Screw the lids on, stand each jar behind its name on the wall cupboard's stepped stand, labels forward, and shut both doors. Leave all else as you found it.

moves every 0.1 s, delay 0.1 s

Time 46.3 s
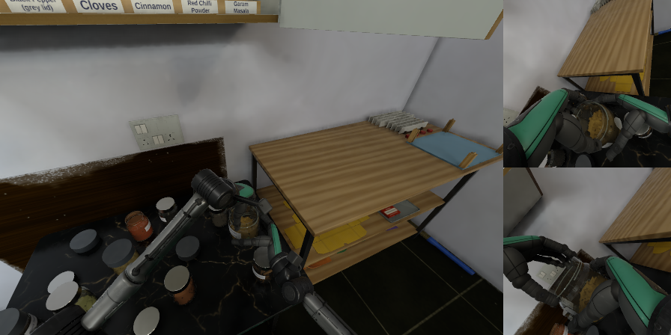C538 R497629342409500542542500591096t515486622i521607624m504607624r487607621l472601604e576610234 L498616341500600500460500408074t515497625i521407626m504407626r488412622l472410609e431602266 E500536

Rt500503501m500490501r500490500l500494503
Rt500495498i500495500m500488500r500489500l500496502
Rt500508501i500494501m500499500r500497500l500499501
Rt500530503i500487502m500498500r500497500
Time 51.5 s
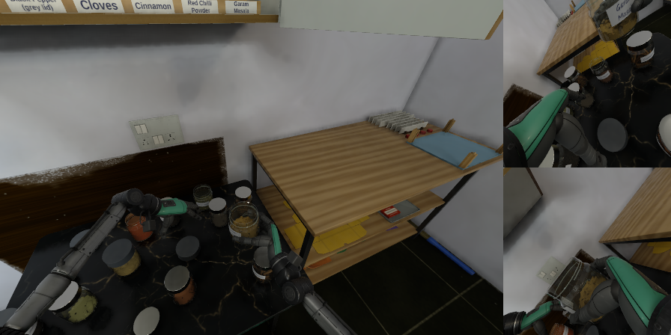C538 R497629342409500542542500591086t515495625i520595625m504595626r487595622l473591609e576610234 L441650355500600499421500439096t515519619i521389622m504386622r487386618l472390599e410595261 E500536

hold
L499501500
hold
hold
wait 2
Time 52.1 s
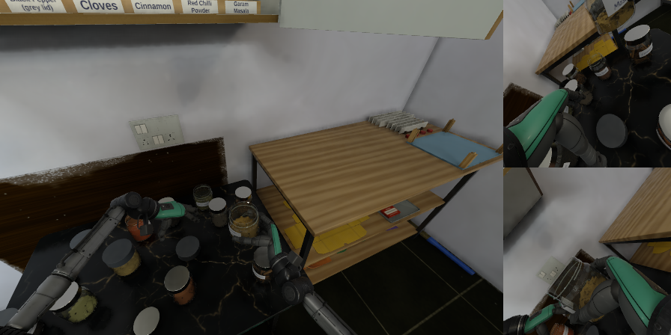C538 R497629342409500542542500591086t515495625i520595625m504595626r487595622l473591609e576610234 L440653356500600500421500439096t515519619i521388622m504386622r487386618l472390599e410595261 E500536

L500499499
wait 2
L500507500
L500516500
L500529501
L500539502
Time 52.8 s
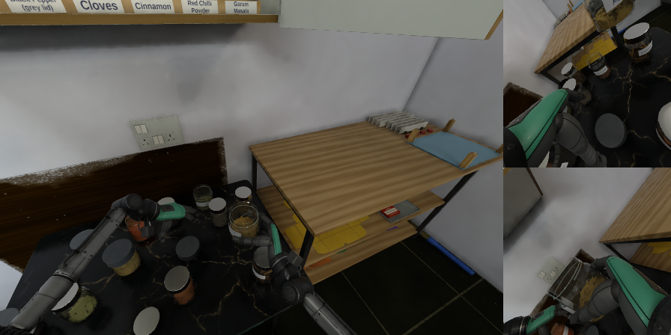C538 R497629342409500542542500591086t515495625i520595625m504595626r487595622l473591609e576610234 L440656355500600500421500439096t515519619i521388622m504386622r487386618l472390598e411596261 E500536

L501547501
L501548500
L500544500
L500538500
